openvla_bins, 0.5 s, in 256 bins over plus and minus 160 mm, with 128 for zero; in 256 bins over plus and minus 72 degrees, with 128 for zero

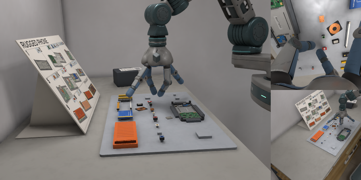R 77 4 903, 2 96 27, -62 -20 75, 9, tips 0 -15 157, 124 0 138, 0 14 158, -124 0 138. Camera 286, -4 -97 -24

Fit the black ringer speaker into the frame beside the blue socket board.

94 134 138 126 174 138 16 128 128 128 128 128 128 128 128 128 128 128 128
